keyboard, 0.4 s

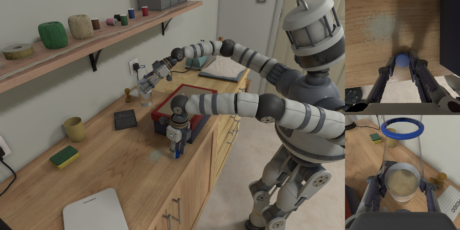R -174 503 1002, -78 52 -34, -40 -1 92, 63. L -16 625 647, -10 99 7, 60 0 80, 32. Camera 652, -3 57 82, 100 5 0

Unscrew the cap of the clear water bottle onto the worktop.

R> a2 f28 w9 x7 L> x31
